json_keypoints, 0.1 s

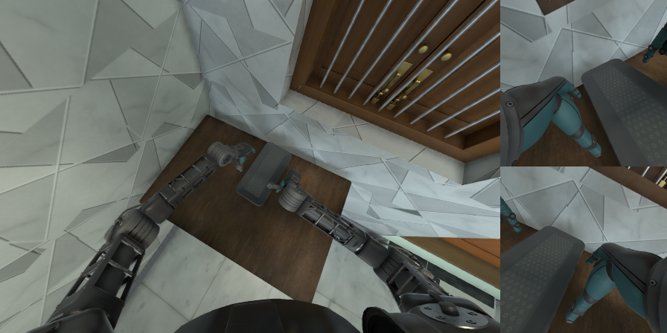R 424 -187 852, 12 14 -98, 78 -63 1, 72, tips 15 -12 123, 15 106 123, 7 43 74, -10 40 66. L 544 -28 850, -13 -15 -98, -78 62 1, 72, tips 15 13 123, 15 -106 123, 7 -44 74, -10 -41 66. Base. Head -6 69. Camera 216 -6 1605, 36 -4 -93, -10 -99 0
{"right": {"points": [409.2, -203.2, 969.4, 388.4, -157.6, 851.1, 459.7, -215.4, 851.9], "thumb": [15.1, -12.2, 123.0], "index": [15.3, 106.0, 123.4], "middle": [6.5, 43.3, 74.4], "ring": [-9.8, 40.1, 65.8]}, "left": {"points": [560.2, -9.7, 967.4, 508.2, 0.9, 850.2, 580.4, -56.8, 849.4], "thumb": [14.6, 12.7, 122.8], "index": [15.2, -105.8, 123.2], "middle": [6.5, -43.6, 73.8], "ring": [-9.9, -40.5, 65.9]}, "base": [0.0, 0.0, 0.000], "head": [-0.101, 1.198]}

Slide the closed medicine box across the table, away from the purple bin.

{"right": {"points": [411.1, -199.8, 950.1, 390.3, -154.1, 831.8, 461.6, -211.9, 832.6], "thumb": [15.1, -11.5, 123.3], "index": [15.7, 106.7, 123.3], "middle": [6.5, 43.3, 74.0], "ring": [-9.8, 40.1, 65.4]}, "left": {"points": [558.8, -13.8, 948.5, 506.7, -3.2, 831.4, 579.0, -60.9, 830.6], "thumb": [14.8, 12.9, 123.1], "index": [15.2, -106.3, 123.2], "middle": [6.5, -43.6, 73.2], "ring": [-9.9, -40.6, 65.5]}, "head": [-0.102, 1.197]}
